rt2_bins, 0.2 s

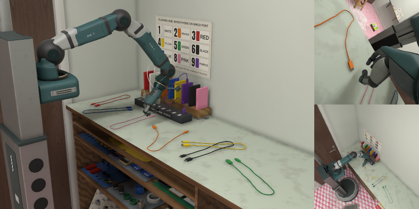R 520 -77 63, 7 22 -97, -98 -15 -10, 10, tips 17 29 106, 18 65 108, 6 44 74. Base. Camera -550 -1573 732, 56 76 -32, 80 -60 -1

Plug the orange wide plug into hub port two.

0 128 128 122 116 142 108 228 128 128 128 128 128 128 128 128 128 128 128 128
